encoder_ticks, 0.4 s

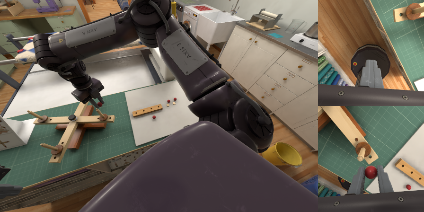R joints 114 10 -118 77 -73 28 138, 551 -54 226, 0 0 -100, 28 -96 0, 22. L joints 140 60 -128 127 -82 22 0, 384 267 262, 0 0 -100, 50 -86 0, 0. Torso joints 774. Base. Head -44 54. Camera 109 -48 656, 42 -41 -81, -69 -72 0
3346,2166,705,2920,1219,2369,3620,22,3642,2734,588,3490,1115,2297,2051,0,774,0,0,2048,1550,2663

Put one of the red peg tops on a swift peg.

3328,2080,694,2794,1210,2405,3586,0,3642,2734,589,3491,1115,2298,2053,0,774,0,0,2048,1550,2663
